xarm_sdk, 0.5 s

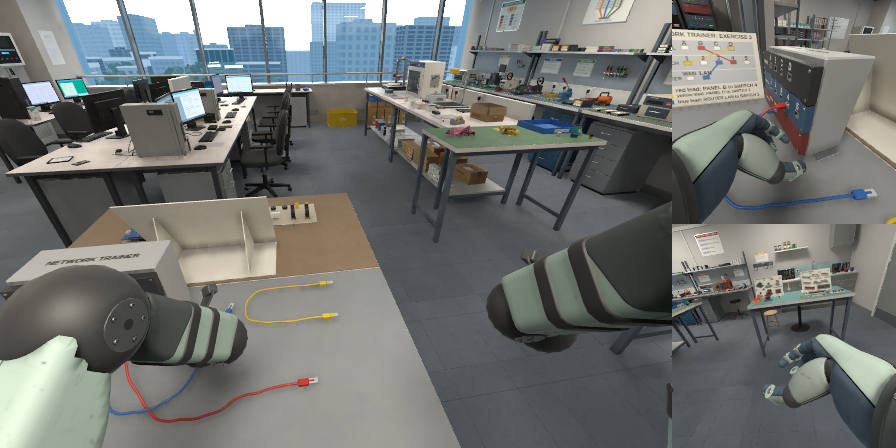R 450 -466 1126, 77 -31 -56, -38 -93 -1, 19, tips 13 17 104, 13 61 105, 5 36 62, -8 34 56. L 623 241 1003, 77 -1 -64, -3 -100 -1, 19, tips 13 -17 104, 13 -61 105, 6 -37 62, -8 -34 56. Base. Camera 144 -16 1517, 84 -15 -52, -17 -99 0
right.set_servo_cartesian([450.4, -465.8, 1126.5, -178.8, -55.9, -23.0])
right.set_gripper_position(200)
right.move_thumb(13.0, 17.3, 104.5)
right.move_index(12.5, 61.3, 105.1)
right.move_middle(5.4, 36.5, 62.3)
right.move_ring(-8.3, 34.0, 55.7)
left.set_servo_cartesian([623.2, 240.8, 1003.1, -179.1, -50.4, -2.2])
left.set_gripper_position(202)
left.move_thumb(12.6, -17.3, 104.4)
left.move_index(12.6, -61.3, 105.2)
left.move_middle(5.6, -36.8, 61.9)
left.move_ring(-8.2, -34.0, 55.8)
base.move(0.0, 0.0, 0.0)

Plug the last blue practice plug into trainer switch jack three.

right.set_servo_cartesian([450.2, -466.2, 1126.3, -178.9, -55.9, -23.0])
right.set_gripper_position(202)
right.move_thumb(12.7, 17.0, 104.3)
right.move_index(12.2, 61.7, 104.8)
right.move_middle(5.3, 36.8, 62.0)
right.move_ring(-8.3, 33.8, 56.4)
left.set_servo_cartesian([693.3, 204.2, 948.1, -180.0, -49.9, -13.7])
left.set_gripper_position(206)
left.move_thumb(12.7, -17.2, 104.2)
left.move_index(12.5, -61.5, 105.2)
left.move_middle(5.5, -37.0, 61.9)
left.move_ring(-8.3, -34.0, 56.4)
base.move(-0.1, 0.1, 0.0)
